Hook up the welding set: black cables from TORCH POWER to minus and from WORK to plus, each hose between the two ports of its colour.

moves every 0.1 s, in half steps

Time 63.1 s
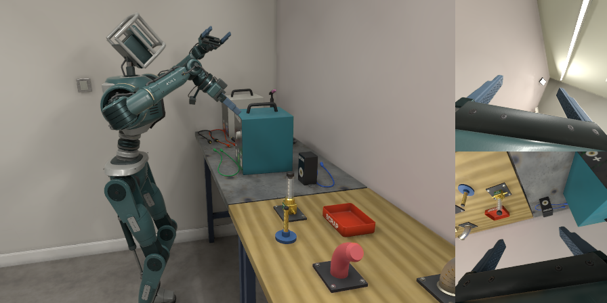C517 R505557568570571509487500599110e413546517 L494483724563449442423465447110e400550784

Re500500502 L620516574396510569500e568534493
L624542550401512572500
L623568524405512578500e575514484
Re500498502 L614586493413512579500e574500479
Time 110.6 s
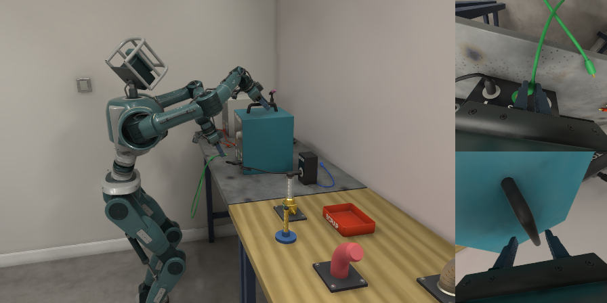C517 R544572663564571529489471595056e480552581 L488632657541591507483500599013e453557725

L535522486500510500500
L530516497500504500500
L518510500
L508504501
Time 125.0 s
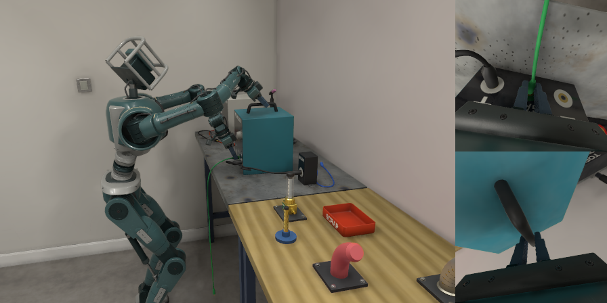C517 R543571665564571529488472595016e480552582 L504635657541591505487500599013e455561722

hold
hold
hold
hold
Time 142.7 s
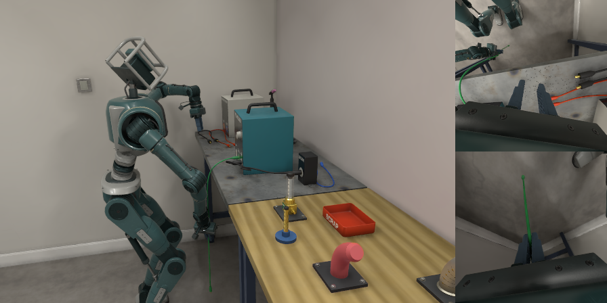C517 R464748658514591540405500532005e458636593 L457614725513599496524500597026e395563779

hold
hold
hold
hold
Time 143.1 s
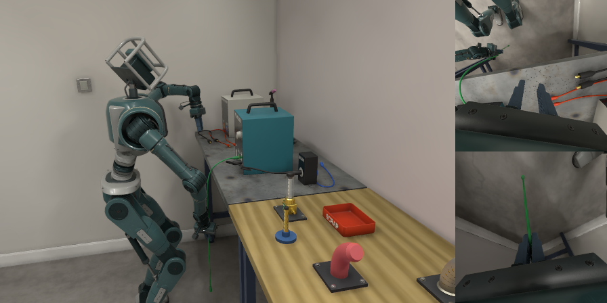C517 R464748658514591540405500532005e458636593 L457614725513599496524500597026e395563779

hold
hold
hold
R498488500498502500500e514488503
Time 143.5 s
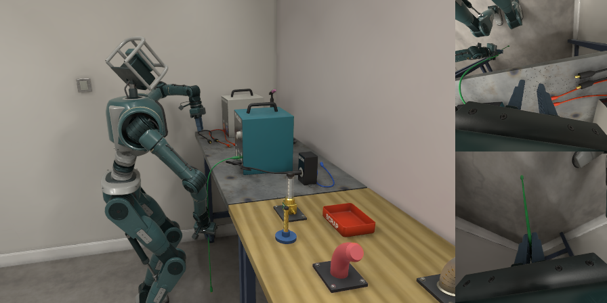C517 R464748658514591540405500532005e458636593 L457614725513599496524500597026e395563779

R494474499494502501500
R488450497490504501500
R480430496486504499500e534464477
R476414496482504500500e534460479 L505498510500498498500
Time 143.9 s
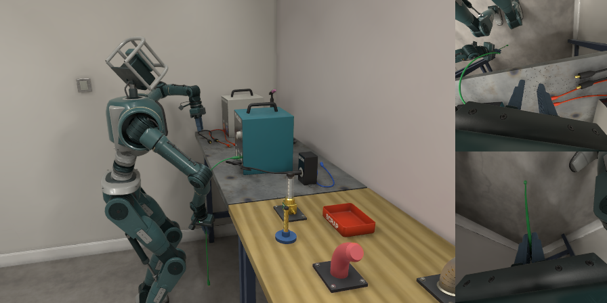C517 R461736657515594532406503535005e465630591 L457614725514599496524500597026e395563779

R475406494480506500500e537454490 L512494523500496496500
R475404494480506500500e536452500 L520490544499494492500
R473404495482506500500e533454509 L530486563497490488500
R474404497482506500500e530454515 L540482582496486484500
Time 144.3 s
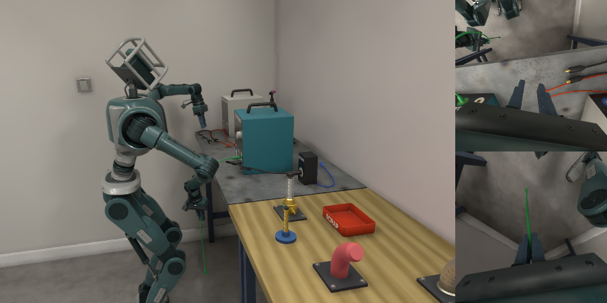C517 R456714656517597518408509538005e473620590 L463612736520598496518500598026e390565781

R474404497480506500500e526458521 L545478592498484482500
R476404496480506500500e523460526 L546478594498484482500
R476404496482506500500e519460528 L543478592498484482500
R480404500484506500500e519456526 L541480584500486482500
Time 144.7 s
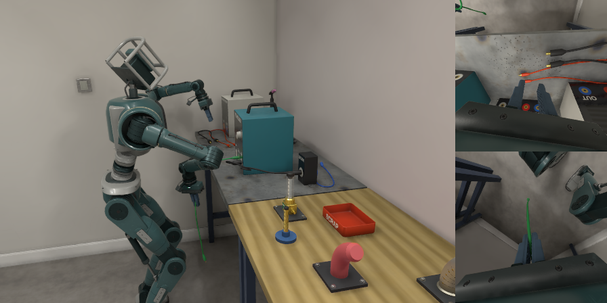C517 R451693655518598503410515540005e478610594 L472607756533594498506500600026e384568782

R486402503488504501500e518454520 L536482575500488484500
R497402508e519452508 L528486560501490488500
R503402512502502502500e518446500 L523488548501492492500
R507402513504502502500e516446496 L515492533501494494500
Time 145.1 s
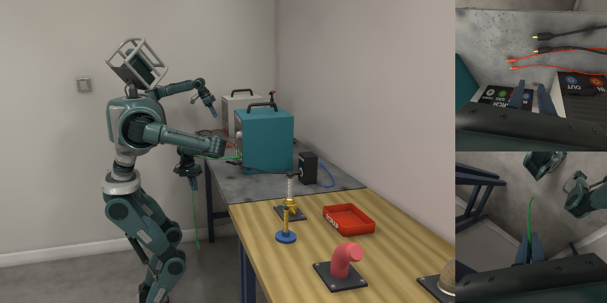C517 R450672657517599501410515542005e482600596 L478604769541591500500500600026e382569782

R510402515506500501500 L508496519500496496500
R512402517506500503500 L503498508500498498500
R512402517506500503500
R510402515506500501500
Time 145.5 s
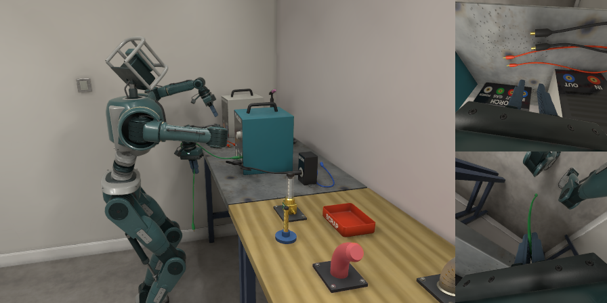C517 R453650660515599505410511542005e484588594 L479603770542591501498500600026e382569782

R510402515506500501500
R512404515504502504500e504436498
R510404515504502504500e502428496
R510402517506500501500e498434496
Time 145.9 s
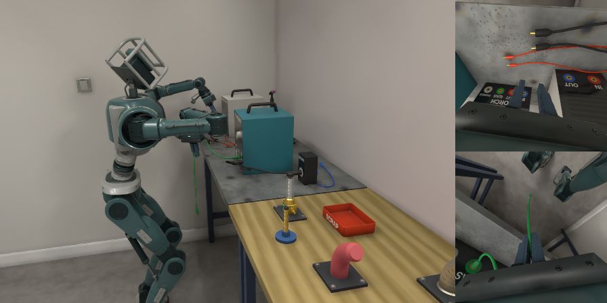C517 R455629663513599509410508543005e485575593 L479603770542591501498500600026e382569782

R510400517506500501500
R510402515506500503500
R512402515506500503500
R512404515506500503500
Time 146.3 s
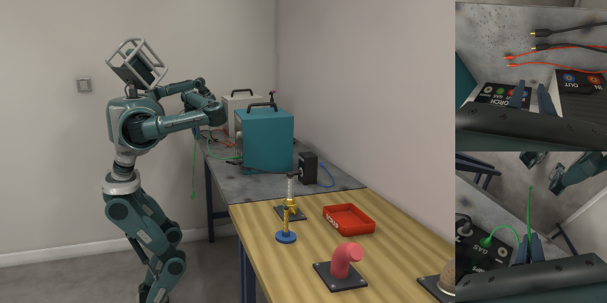C517 R457608667511598514410504544005e484564592 L479603770542591501498500600026e382569782

R510402515506500501500
R510402515506500501500
R510402515504502502500
R512402515506502503500
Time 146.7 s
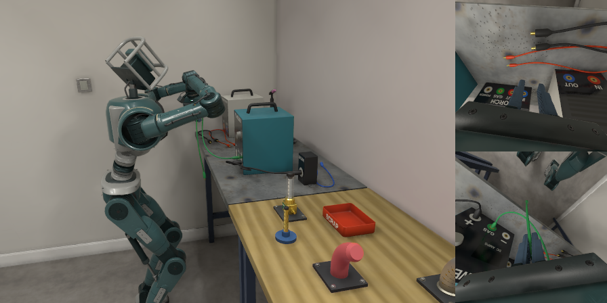C517 R460586670510598518410501545005e482555593 L479603770542591501498500600026e382569782

R510402517506500503500
R512402517506500501500e479444506
R514404521506502501500e475440509
R523416534510506501500e478456518
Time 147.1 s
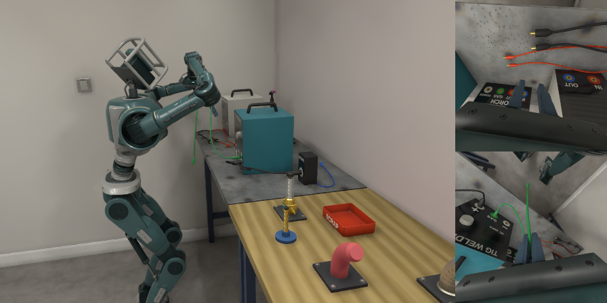C517 R463565674508597522411497545005e477544596 L479603770542591501498500600026e382569782

R535430549512512503500
R549452565516516502500
R556470577518520500500
R560480582518522500500
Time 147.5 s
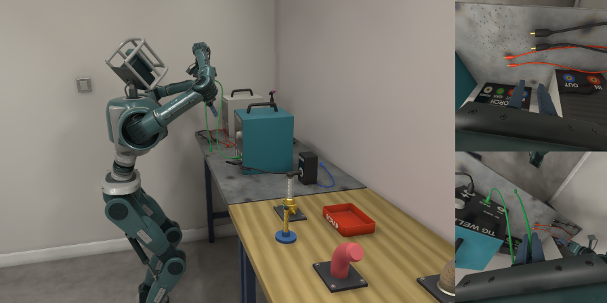C517 R473556689510594532418490556005e474540604 L479603770542591501498500600026e382569782

R563482584520524500500
R563482584520524500500
R562482582520524502500
R558486577518522500500
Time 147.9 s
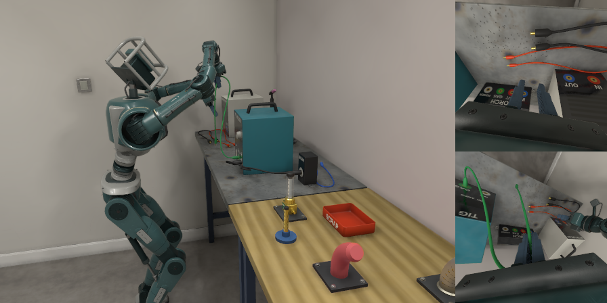C517 R487552707514589542429480567005e471540617 L479603770542591501498500600026e382569782

R551492567518520498500
R535506551518516498500e494506521
R519524532520512498500 L500500500
R499548508520506494500
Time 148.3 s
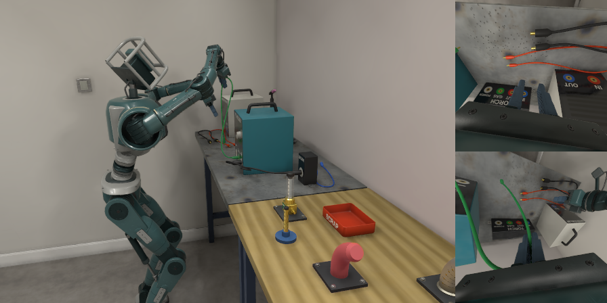C517 R493555716521583552436471571005e470541622 L479603770542591501498500600026e382569782

R481568488519502492500
R469580475519500492500
R465584471519498492500
R463584472519498492500e529548429
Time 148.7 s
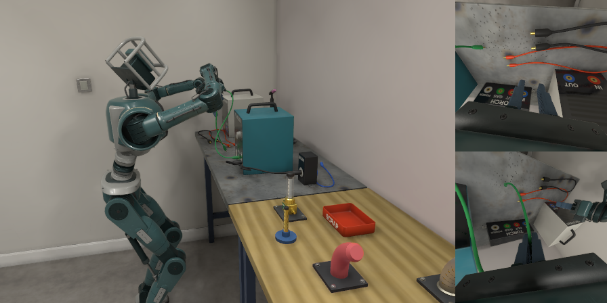C517 R486572711526572564434465566005e480552606 L479603770542591501498500600026e382569782

R463584472519498492500e522546438
R463584472519498492500e518550442
R463584472519498492500
R463586470519498492500
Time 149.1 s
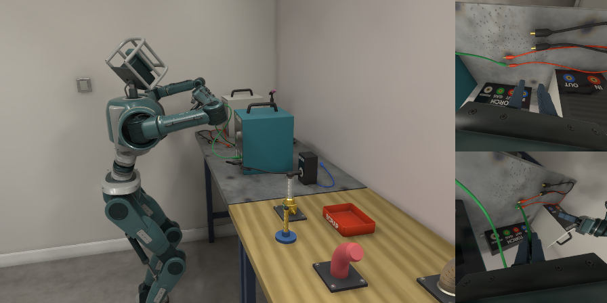C517 R478590705529560574431460560005e484563593 L479603770542591501498500600026e382569782

R465584469519498492500
R465582471519498492500
R465582471519498492500
R465582471519498492500
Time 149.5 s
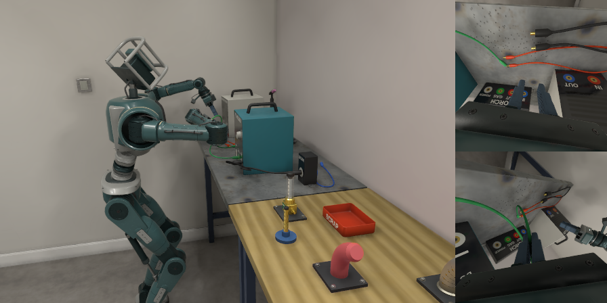C517 R470608698531547583427455552005e485582585 L479603770542591501498500600026e382569782

R465582471521500492500e478610460
R467578471519500490500e470604459
R469570473517498490500e462596458
R476558478515498492500e460580462
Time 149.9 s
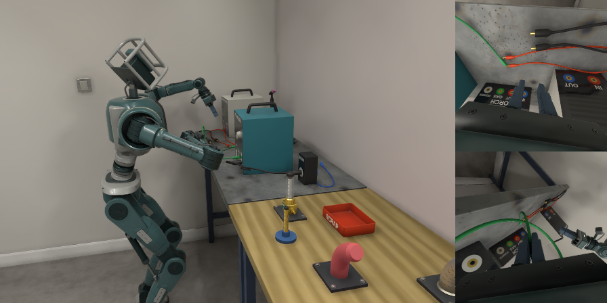C517 R463624692532533589424453545005e478605576 L479603770542591501498500600026e382569782

R480546484512500495500e465560469
R487530489508500497500e474538480
R491518493504500498500e483522488
R496510496e493510495
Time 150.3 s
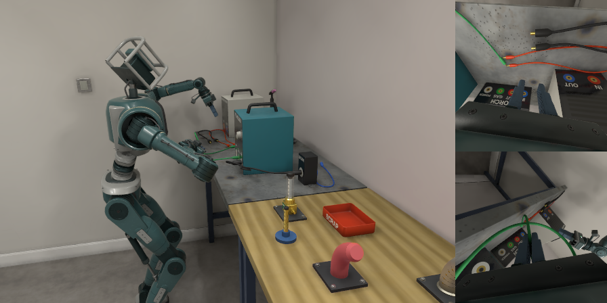C517 R460630690533528590423452543005e472615571 L479603770542591501498500600026e382569782

hold
hold
hold
hold
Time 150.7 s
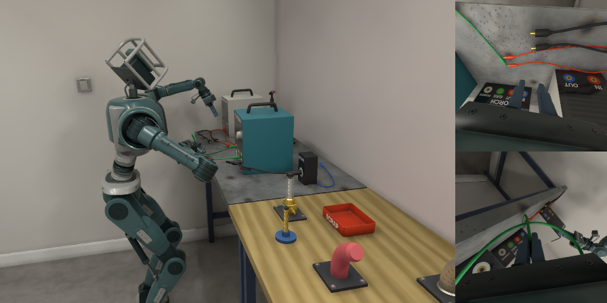C517 R460630690533528590423452543005e472615571 L479603770542591501498500600026e382569782

hold
hold
R499500488 L503506492500496500500
R495500474 L504512480500490500500
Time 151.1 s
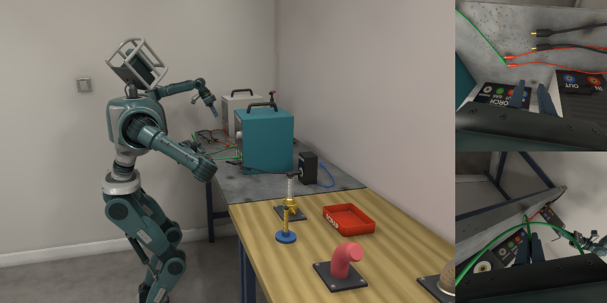C517 R460630688533528590423452543005e472615570 L479604769542591501496500600026e383569782

R492500461 L506520463500482500500
R489500453 L511528447502476498500
R489500451e479490446 L516536434502470498500
R491500455e481486450 L515540426500464498500
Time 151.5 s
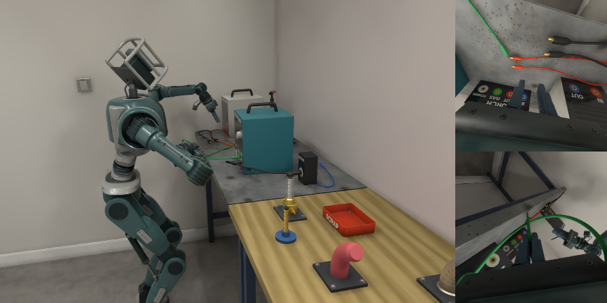C517 R458630678533528590423452543005e468614560 L482611757543590510477500597026e388568781

R494500464e482490460 L515542424500462498500
R496500476e487494473 L515544426502462500500
Re495496486 L515542424502462500500
R500500498 L515542426502462498500
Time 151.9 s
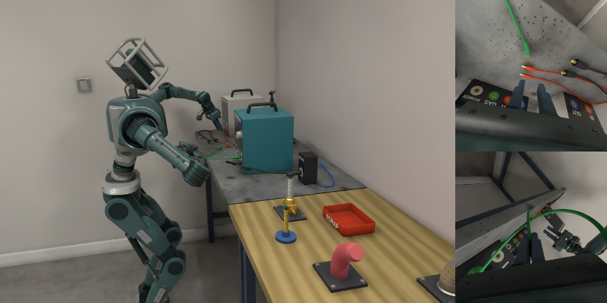C517 R457630674533528590423452543005e465612554 L485620740539589523451499587026e404564778

L513538432502466498500
L513538444502470498500
L513540465500480498500
L512544483500488498500e536508480
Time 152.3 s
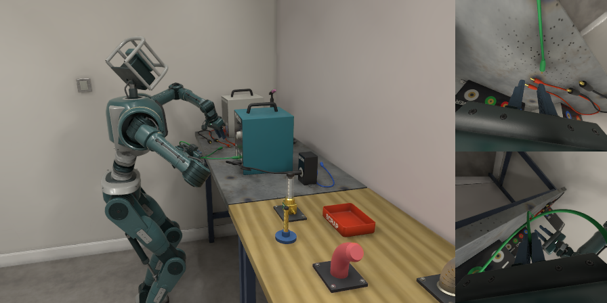C517 R457630674533528590423452543005e465612554 L488629729536588530436500577026e420564771

L508534495500494500500
L506520499
L502510502
hold
